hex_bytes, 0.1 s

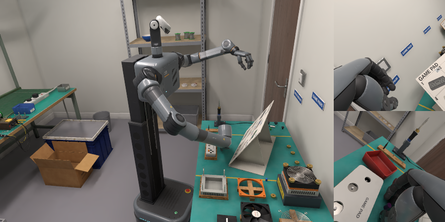R 279 893 1266, 2 100 7, 23 -7 97, 22, tips 18 28 123, 25 66 125, 6 66 124, -13 40 67. L 508 484 1596, 24 90 -36, -65 42 63, 12, tips 17 -32 123, 25 -61 125, 6 -61 124, -13 -40 67. Base. Camera 910, -3 44 90, 100 8 0

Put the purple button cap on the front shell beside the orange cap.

8008008007F27F9804CC27FB8237FC8017D77FF8007E47FF800800800800800800800800800DE0800800800800800800800800800800800800800800800
